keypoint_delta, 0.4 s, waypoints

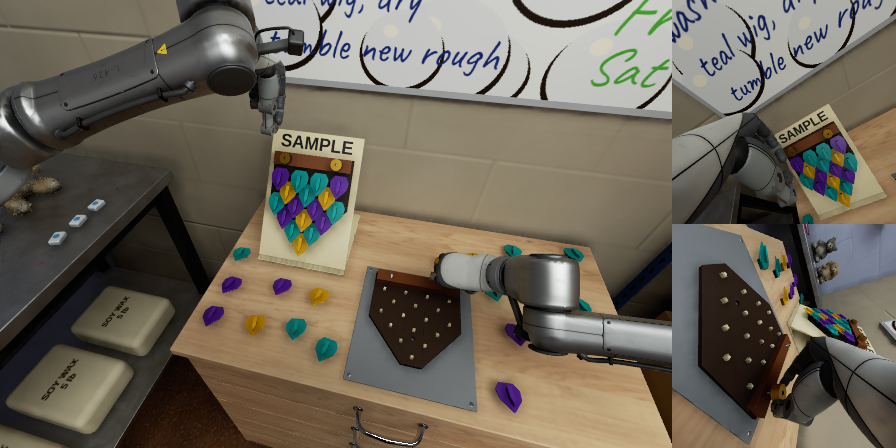R 244 580 430, 17 82 55, -96 0 29, 10, tips 16 33 135, 16 70 135, 7 47 72, -11 45 64. L -105 273 529, 0 100 0, -9 0 -100, 5, tips 17 -35 122, 19 -66 124, 7 -47 80, -11 -44 71. Base. Camera 636, 0 69 72, 100 0 0

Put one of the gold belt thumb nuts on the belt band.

R501507501491501501509501495t501508498i501491498m500501498r500501498 L500500500500500505499500496t500500500i500500500m500500500r500500500 B500500500
